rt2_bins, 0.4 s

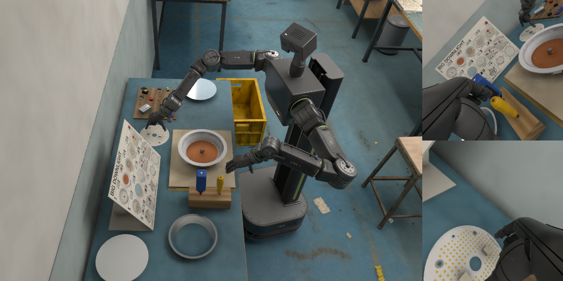R 694 -171 46, 0 0 -100, 95 -33 0, 61, tips 12 -11 103, 13 89 104, 5 36 62, -9 33 56, -18 33 50. L 419 333 238, 0 0 -100, -91 42 0, 81, tips 13 10 103, 18 -89 104, 3 -90 105, -11 -90 102, -24 -88 86. Base. Camera 847 1167 1410, -22 -64 -74, -96 28 5

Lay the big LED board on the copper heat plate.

0 130 126 124 129 129 105 63 128 128 128 128 128 128 128 128 128 128 128 128 128 128 128 128 128 128 128 128 128 0 128 128 128 128 128 128 128 128 128 128 128 128 128 128 128 128 128 128
